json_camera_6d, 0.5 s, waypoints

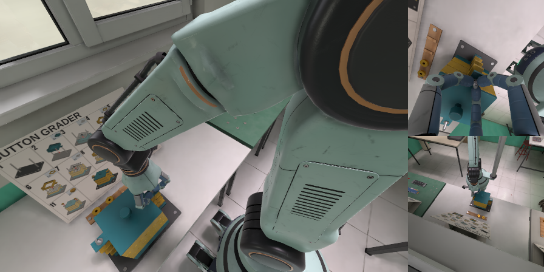R -156 165 497, 0 64 76, 77 49 -41, 9, tips 0 -13 132, 10 6 133, -12 7 133. Base. Camera 631, 0 -64 -77
{"arm": {"position": [-0.156, 0.165, 0.497], "rotation": [0.634, -0.590, 0.499, 0.773, 0.486, -0.407], "gripper": 0.009, "thumb": [0.000, -0.013, 0.132], "index": [0.010, 0.006, 0.133], "middle": [-0.012, 0.007, 0.133]}, "base": [0.000, 0.000, 0.000]}

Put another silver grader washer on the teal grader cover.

{"arm": {"position": [-0.156, 0.168, 0.500], "rotation": [0.634, -0.590, 0.500, 0.773, 0.487, -0.406], "gripper": 0.020, "thumb": [0.000, -0.020, 0.132], "index": [0.015, 0.009, 0.133], "middle": [-0.017, 0.010, 0.133]}, "base": [0.000, 0.000, 0.000]}
